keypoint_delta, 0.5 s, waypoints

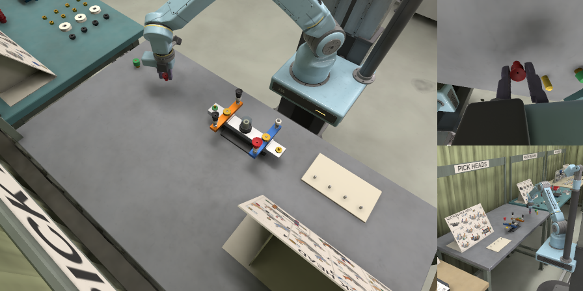R -173 717 708, 0 100 0, -99 0 16, 23. Base. Camera 775, 1 86 50, 100 -1 0

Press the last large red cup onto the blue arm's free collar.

R655418404495499500504499499 B500500500
